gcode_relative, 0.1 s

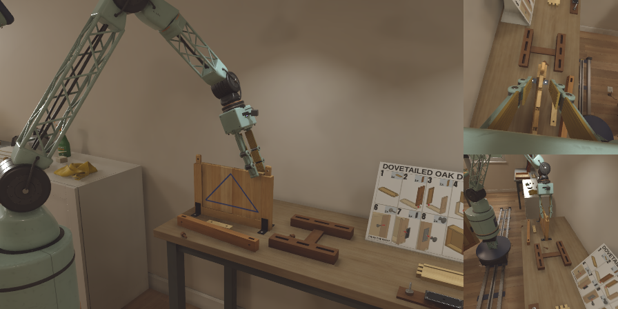R 677 -448 238, 0 -41 -91, -100 1 0, 50. Base. Camera -594 -1089 673, 83 49 -26, 51 -86 0

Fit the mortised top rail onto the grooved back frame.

G91 G1 X-4.3 Y4.3 Z13.4
